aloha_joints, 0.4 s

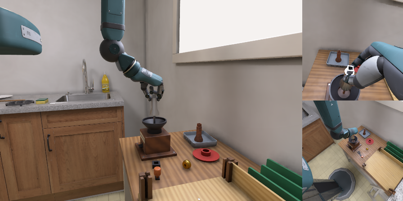R joints -3 52 132 -50 43, 518 56 1069, 25 42 -87, 86 -51 0, 6, tips 15 33 124, 16 63 125, 6 45 63. Torso joints 936. Base. Camera 271 -562 1189, 35 92 -19, 93 -36 -1
[-0.047, 0.908, 2.304, -0.873, 0.752, 0.06, 0.015, 0.033, 0.124, 0.016, 0.063, 0.125, 0.006, 0.045, 0.063, 0.936, 0.000, 0.000, 0.000]

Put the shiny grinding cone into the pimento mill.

[-0.046, 0.990, 2.231, -0.848, 0.670, 0.00, 0.019, 0.050, 0.118, 0.018, 0.047, 0.120, 0.006, 0.045, 0.063, 0.936, 0.000, 0.000, 0.000]
